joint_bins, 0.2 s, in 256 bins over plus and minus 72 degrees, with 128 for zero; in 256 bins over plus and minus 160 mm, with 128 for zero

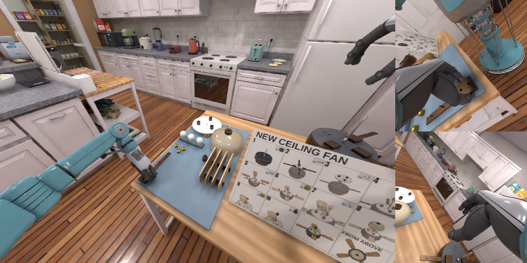R joints 117 73 -61 108 75 -86 34, 510 -389 464, 34 -2 -94, 94 -4 34, 59, tips 15 9 124, 21 84 125, 4 84 125. L joints 63 34 -51 66 93 -95 -96, 505 228 24, 0 0 -100, 49 87 0, 34, tips 15 -22 124, 20 -71 125, 4 -72 125. Torso joints 257. Base. Head 0 39. Camera 174 0 543, 78 0 -63, 0 -100 0

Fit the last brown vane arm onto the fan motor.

128 128 128 128 128 128 128 157 128 128 128 128 128 128 128 128 128 128 128 128 128 128 128 128 52 128 127 128 128 129 127 128 129 128 128 128 128 128 128 128
